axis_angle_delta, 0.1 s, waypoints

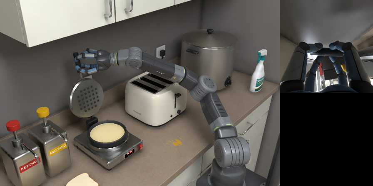R 276 -660 393, 64 -76 -11, 56 55 -62, 33, tips 0 -24 146, 23 -1 145, -2 25 146, -24 1 145. Camera 978 410 942, -62 -61 -50, -70 72 -1

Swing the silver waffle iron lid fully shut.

position: 0.2 3.7 0.5; rotation: -0.27 0.96 -0.02 6.2; gripper: 1.8; thumb: 0.0 0.8 -0.3; index: -0.9 0.3 -0.4; middle: 0.3 -1.0 -0.4; ring: 0.9 -0.3 -0.3
